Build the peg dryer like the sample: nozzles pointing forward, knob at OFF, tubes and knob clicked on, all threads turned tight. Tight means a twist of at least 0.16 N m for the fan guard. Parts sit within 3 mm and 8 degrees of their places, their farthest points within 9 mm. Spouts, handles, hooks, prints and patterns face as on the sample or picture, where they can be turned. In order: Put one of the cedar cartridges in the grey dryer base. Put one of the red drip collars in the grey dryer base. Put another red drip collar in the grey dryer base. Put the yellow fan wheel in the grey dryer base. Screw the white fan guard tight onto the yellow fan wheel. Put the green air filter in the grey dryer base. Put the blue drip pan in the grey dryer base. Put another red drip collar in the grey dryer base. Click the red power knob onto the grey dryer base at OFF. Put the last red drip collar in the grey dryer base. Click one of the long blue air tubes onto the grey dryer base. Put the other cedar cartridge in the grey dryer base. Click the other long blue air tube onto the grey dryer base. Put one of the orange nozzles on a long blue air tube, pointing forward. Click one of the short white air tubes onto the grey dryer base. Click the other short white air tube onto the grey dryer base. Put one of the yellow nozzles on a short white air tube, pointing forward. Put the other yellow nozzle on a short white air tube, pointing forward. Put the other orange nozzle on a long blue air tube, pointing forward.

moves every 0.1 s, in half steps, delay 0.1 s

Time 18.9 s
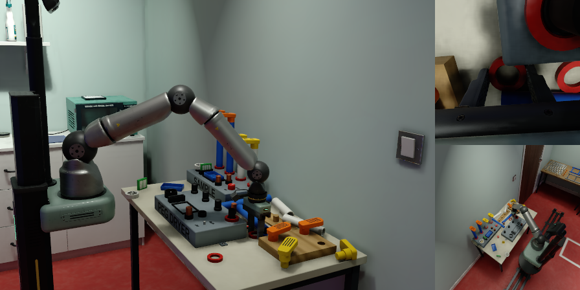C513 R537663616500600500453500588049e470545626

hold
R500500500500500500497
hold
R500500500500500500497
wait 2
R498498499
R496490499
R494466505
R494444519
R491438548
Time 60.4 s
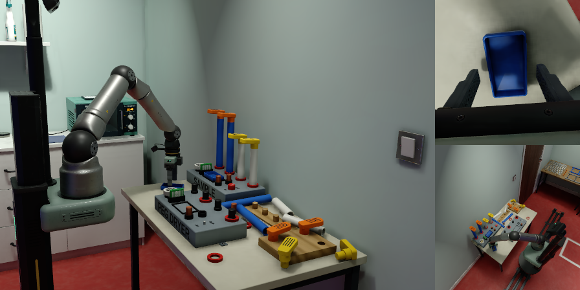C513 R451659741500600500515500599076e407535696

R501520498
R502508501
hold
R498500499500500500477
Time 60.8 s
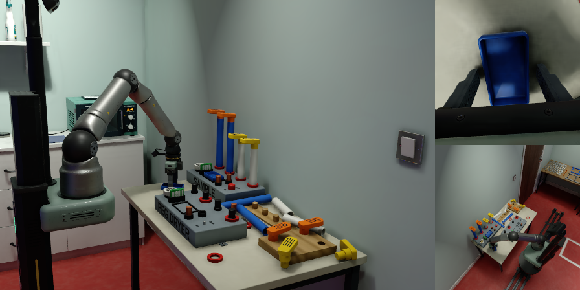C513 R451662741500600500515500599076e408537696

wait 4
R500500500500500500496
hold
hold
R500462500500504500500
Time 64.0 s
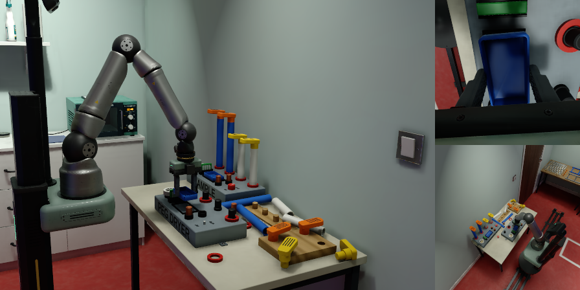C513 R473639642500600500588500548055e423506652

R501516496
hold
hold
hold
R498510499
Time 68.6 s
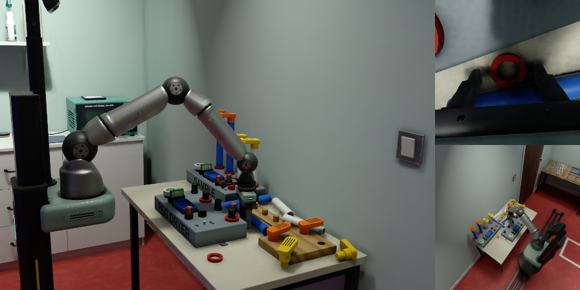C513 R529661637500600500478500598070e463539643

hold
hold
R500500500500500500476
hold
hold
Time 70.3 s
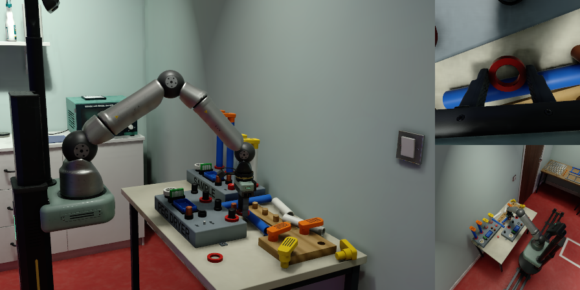C513 R526651645500600500478500598049e459534646

R470464595
R462468593
R453468588
R440466578
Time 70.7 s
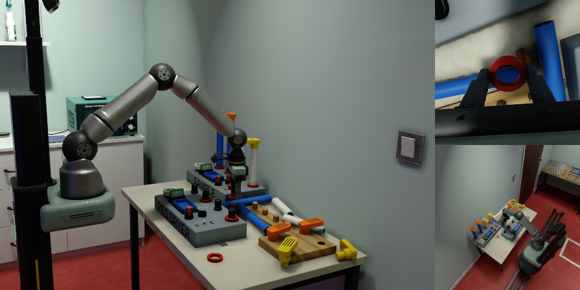C513 R519643665500600500478500598049e450528656

R428466568
R417468556
R409470543
R404472533
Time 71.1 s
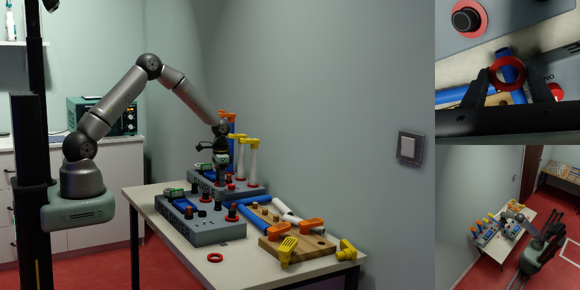C513 R502636679500600500478500598049e437520661

R403476528e432458502
R411494524e444470503
R427512519e463484505
R459512510e482494503
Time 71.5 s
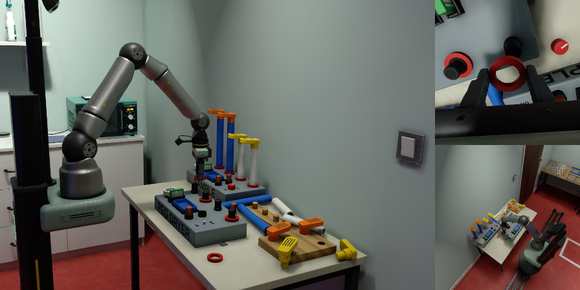C513 R482633685501600500478500598049e423511662

R486504504e496498501
hold
hold
R500528500501500503500
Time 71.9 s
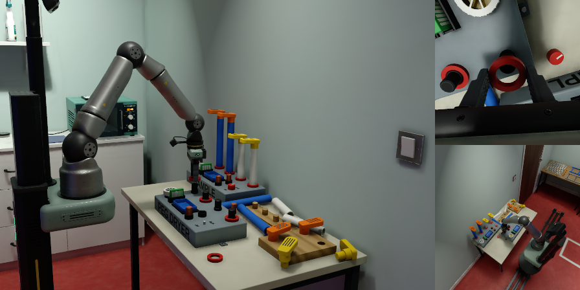C513 R479634686500600500478500598049e421510662

R500554500
R502556501
R500542500
R500532500
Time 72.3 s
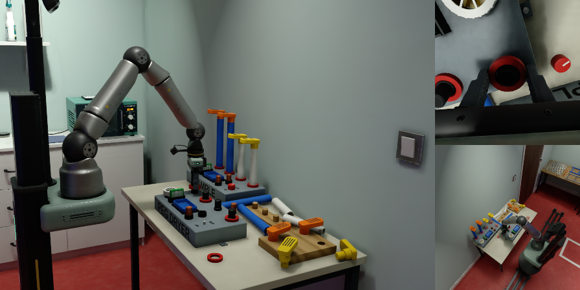C513 R479643686499600500478499598049e425514665

R500526500
R500514500
R500504500
hold
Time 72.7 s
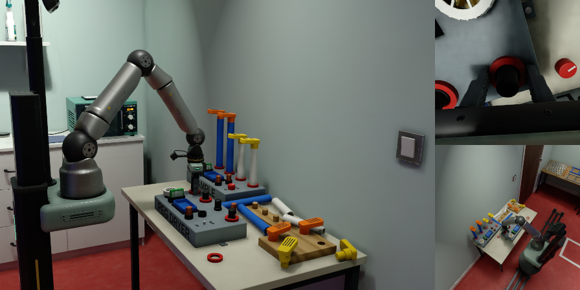C513 R479648686499600500478499598049e428517667

hold
R500500500500500500512
hold
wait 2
R505486504500498500500
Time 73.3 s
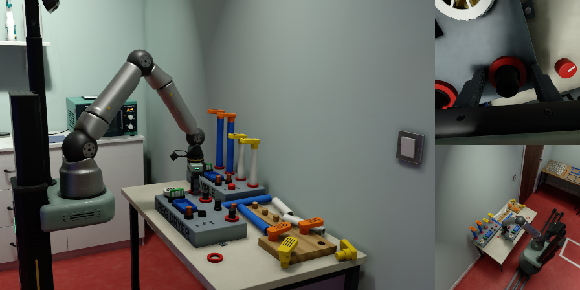C513 R479648686499600500478499598061e428517667

R512462508500496500500
R529454520500492500500
R555470538500486500500
R560490557500484500491
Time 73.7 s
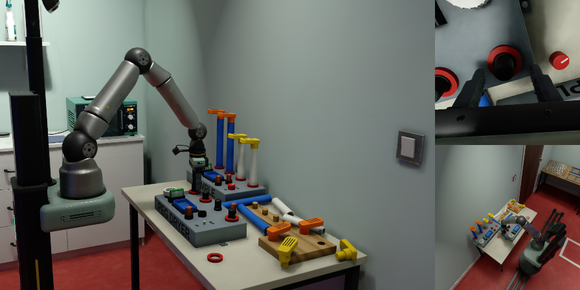C513 R484641689499600500473499596061e428516666

R545500569500484500500
R507502571501484498500
R461504563501484498500e474506530
R436508551500486500500
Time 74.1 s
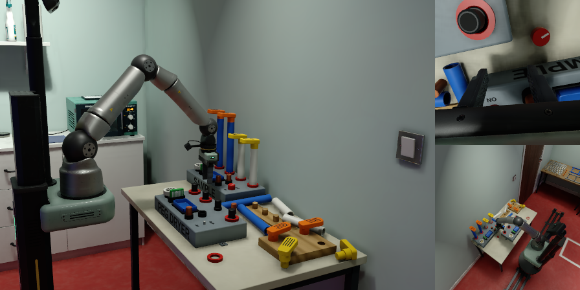C513 R491641702499600500463500593052e431522671

R435518540500486500500
R456520526500490500500
R479510512
hold
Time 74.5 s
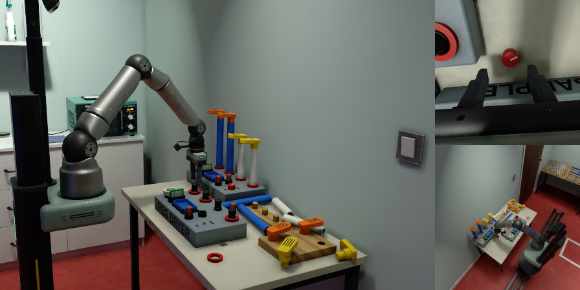C513 R478643711500600500454500589052e425521676

R501500498502500501500
hold
R500500500
R501518503
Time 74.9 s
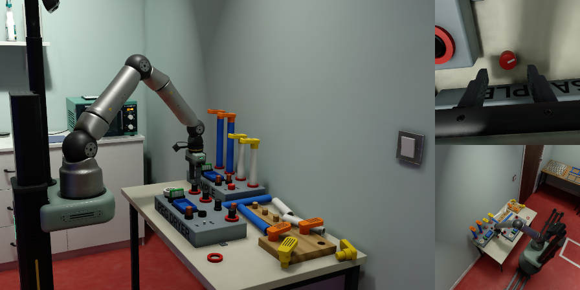C513 R478644711499600501454499589052e425521675

R509550505
R511568506498500499500
R507566504
R503552503
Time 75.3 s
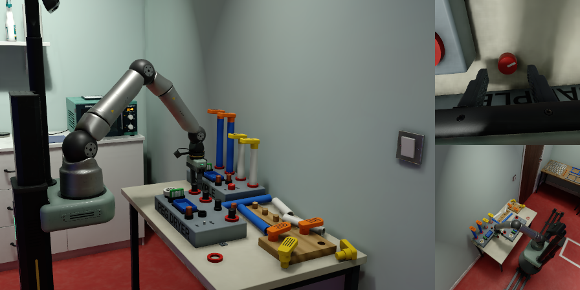C513 R479653712499600500454500589052e428527679

R503538499
R500522500
R500510500
hold
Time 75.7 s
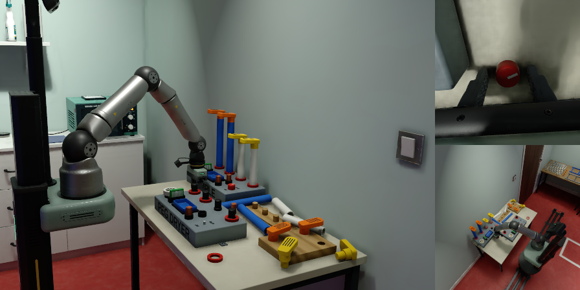C513 R479662712500600500454500589052e432533682

hold
R499498502500500500468
hold
R500500500
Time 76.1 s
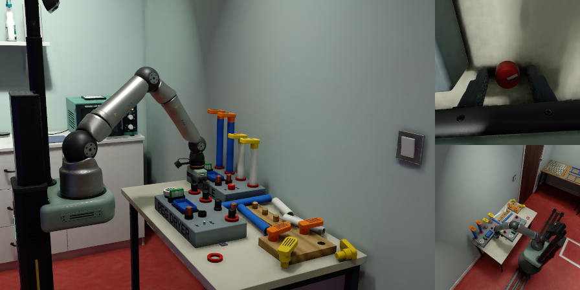C513 R480662712500600500454500589050e432533682

hold
hold
hold
R500464500500508500500
R501428498500520500500
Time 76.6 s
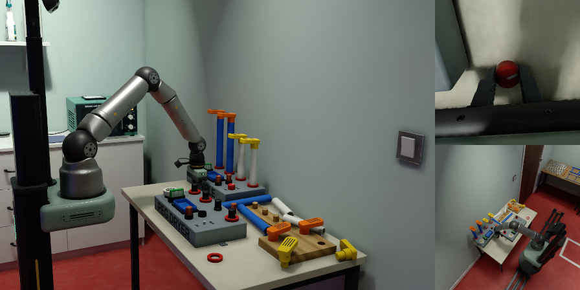C513 R480662712500600500454500589030e432533682

R500412492500528500500
R501416484500534500500
R503418471500538500500
R505424458500538500500
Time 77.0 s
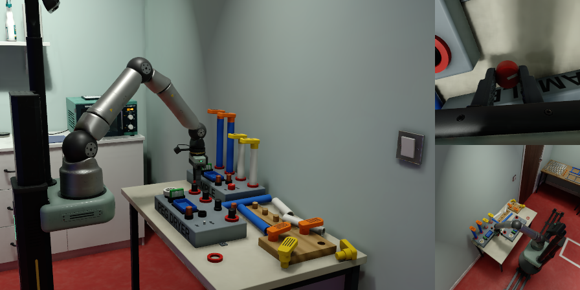C513 R480645711500600501472499596030e424523677

R508436442500538500500
R508450429500538500500e477466468
R509468419499538502500
R510482415499538502500
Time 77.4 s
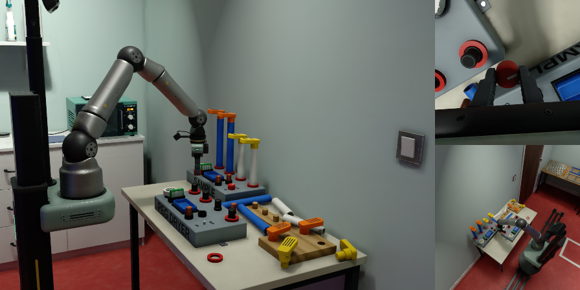C513 R481630698500600501501499600030e418513669

R513490412498538499500
R512496409498538499500
R509500411500538500500
R511500411500538500500
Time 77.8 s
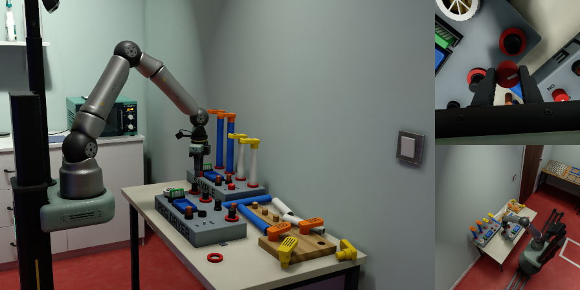C513 R483628679500600500530500595030e418509662

R511500411500536500500
R511500411500536500500
R510500409499538502500
R512502409499538502500
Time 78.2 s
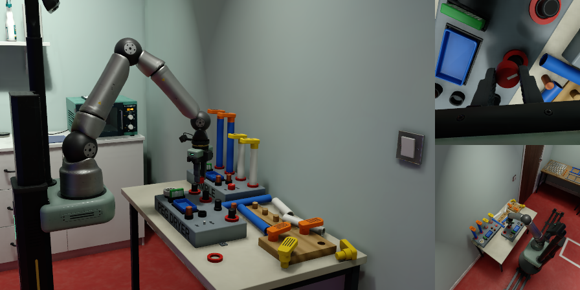C513 R486628660500600501556499583030e420506656

R511502411500538500500
R509500411498538499500
R509500411498538499500
R511502411500538500500e525506487
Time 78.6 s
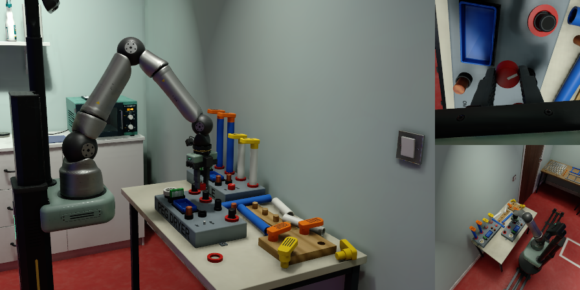C513 R488628640500600501577500563030e424506651

R511504411500538500500
R511508411500538500500
R511516413500538500500
R509528417500536500500
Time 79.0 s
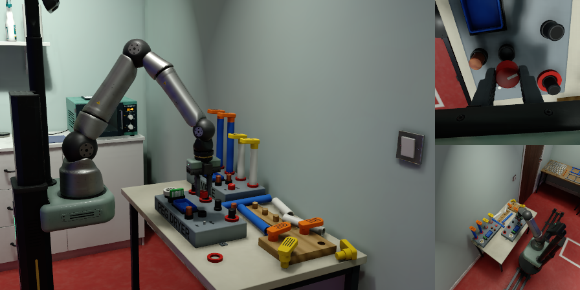C513 R490629620500600501592500538030e430508647

R508546435498536499500
R506556454498534499500
R503538476500520500500
R500514492
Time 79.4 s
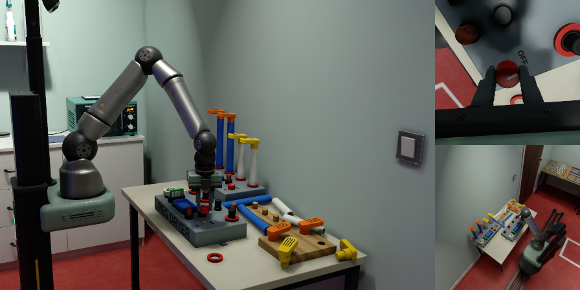C513 R492638605500600500599500511030e442514643

hold
R499498502500500500500
hold
R500502500
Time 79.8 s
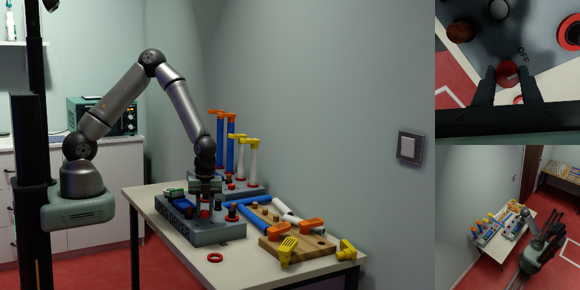C513 R492640604500600501600500509030e443515643

R500514500
R500526500
R500530500
R500528500
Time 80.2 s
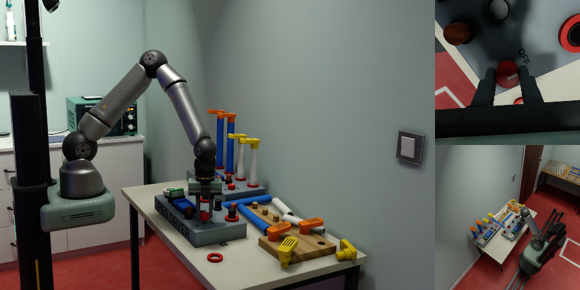C513 R492643604500600501600500509030e445517642

R500516500
R500506500
hold
hold
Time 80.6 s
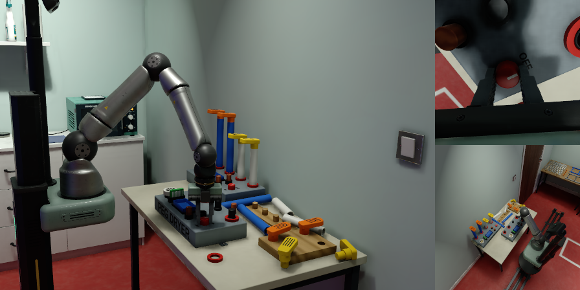C513 R492646604500600501600500509030e447519642

R500510500
R500520500
R500526500
R500530500
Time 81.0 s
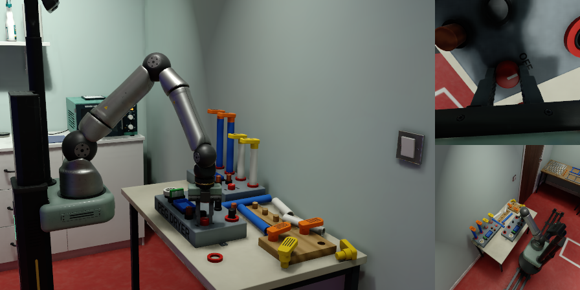C513 R492647604501600501600499509030e448519642

R500530500
hold
hold
R500512500
R500496500
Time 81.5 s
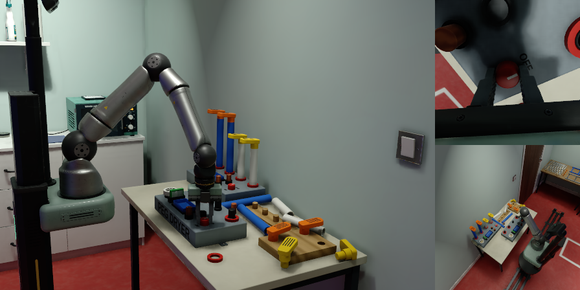C513 R492647605500600501600500509030e448519642

R500494500
hold
hold
R501492498500500500513
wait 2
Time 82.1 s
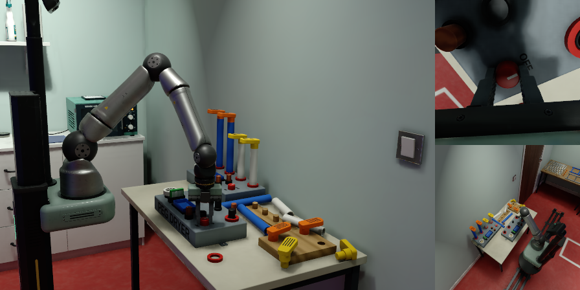C513 R492647604500600501600500509042e447519642

R499502502
R501486496500498500500
R502454486500496500500
R510450461500490500500
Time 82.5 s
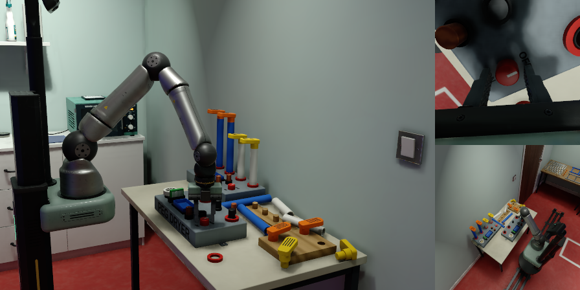C513 R492645604500600501600500509043e446518642

R520482429500482500500
R526514403499480502527e545528449
R527532400499480502500e553540443
R524542411498480499500e552542441
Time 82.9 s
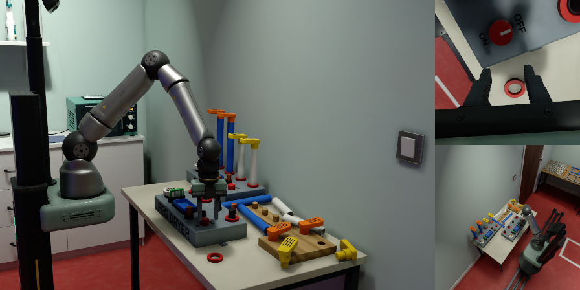C513 R496640590500600501598500520045e449518634

R520550422499480497500e546544441
R514542448500486500500e533536456
R507522477500494500500e515518480
R501504496
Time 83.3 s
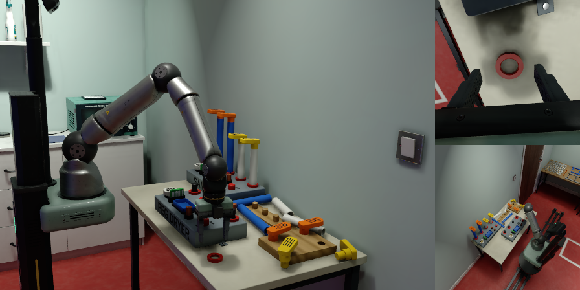C513 R500649573499600500594500534070e459527622

hold
hold
R504534493
R508566488
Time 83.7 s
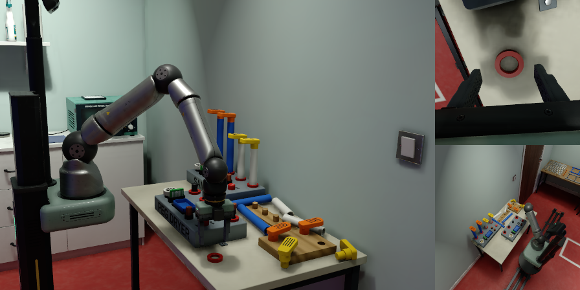C513 R501650573500600500594500534070e459527622

R507566490
R503542499
R500520500
hold
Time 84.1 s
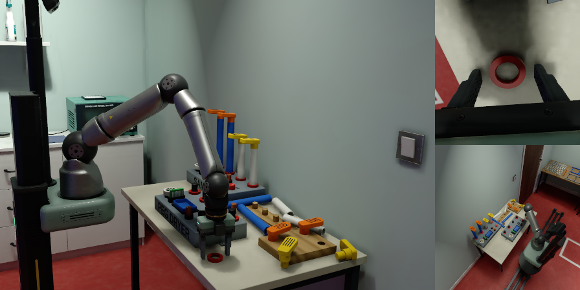C513 R502663571500600500594500534070e465536618

hold
R500500500500500500476
hold
hold
hold
